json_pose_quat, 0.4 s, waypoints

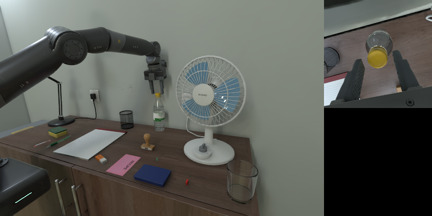R 326 740 227, 0 17 -99, 100 0 0, 47. Camera 723 -80 383, -40 88 -27, 91 40 -4
{"arm": {"position": [0.326, 0.740, 0.227], "rotation": [0.060, -0.703, -0.706, -0.061], "gripper": 0.047}}

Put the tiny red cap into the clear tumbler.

{"arm": {"position": [0.327, 0.699, 0.248], "rotation": [0.055, -0.721, -0.688, -0.057], "gripper": 0.030}}
